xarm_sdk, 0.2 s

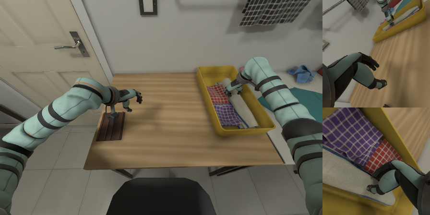R 597 -412 63, 12 -57 -81, 23 81 -54, 27, tips 13 19 105, 18 59 105, 3 59 105. L 446 112 153, 10 -9 -99, -77 63 -13, 40, tips 13 -13 104, 18 -66 105, 3 -66 105. Base. Head 0 46. Camera 144 -1 550, 59 0 -81, 0 -100 0
right.set_servo_cartesian([597.0, -412.3, 63.1, -146.7, 13.2, 172.5])
right.set_gripper_position(281)
right.move_thumb(12.7, 19.4, 104.8)
right.move_index(17.5, 58.5, 105.4)
right.move_middle(3.4, 58.9, 105.0)
left.set_servo_cartesian([446.0, 112.3, 153.3, -172.3, -0.1, -129.4])
left.set_gripper_position(421)
left.move_thumb(12.5, -13.2, 104.5)
left.move_index(18.0, -65.7, 105.2)
left.move_middle(3.4, -65.7, 105.2)
base.move(0.0, 0.0, 0.0)
head.move(-0.1, 45.8)

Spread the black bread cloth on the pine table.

right.set_servo_cartesian([595.2, -417.9, 70.0, -148.5, 12.9, 172.3])
right.set_gripper_position(283)
right.move_thumb(12.9, 19.3, 104.7)
right.move_index(17.5, 58.6, 105.4)
right.move_middle(3.4, 58.7, 105.0)
left.set_servo_cartesian([446.0, 112.1, 153.4, -172.3, 0.0, -129.4])
left.set_gripper_position(419)
left.move_thumb(12.5, -13.0, 104.5)
left.move_index(18.0, -65.0, 105.2)
left.move_middle(3.3, -66.1, 105.2)
base.move(0.2, 0.0, 0.0)
